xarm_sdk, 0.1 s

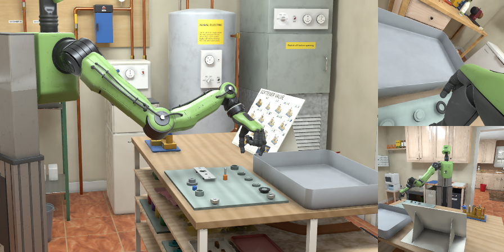R 536 -524 954, -4 0 -100, 28 -96 -1, 34, tips 15 13 125, 15 80 125, 6 44 74, -10 40 66. Base. Camera -927 -1794 1401, 66 73 -18, 74 -67 0
arm.set_servo_cartesian([536.4, -524.3, 954.2, -179.6, 2.3, 16.4])
arm.set_gripper_position(303)
arm.move_thumb(14.8, 12.8, 124.7)
arm.move_index(15.0, 80.2, 125.4)
arm.move_middle(6.2, 43.8, 74.3)
arm.move_ring(-9.9, 40.3, 65.9)
base.move(0.0, 0.0, 0.0)

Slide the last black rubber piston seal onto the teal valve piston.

arm.set_servo_cartesian([536.3, -523.6, 954.1, -179.6, 2.4, 16.4])
arm.set_gripper_position(300)
arm.move_thumb(14.8, 12.9, 124.7)
arm.move_index(15.0, 79.9, 125.7)
arm.move_middle(6.2, 44.0, 73.6)
arm.move_ring(-9.9, 40.2, 66.0)
base.move(0.0, 0.0, -1.6)
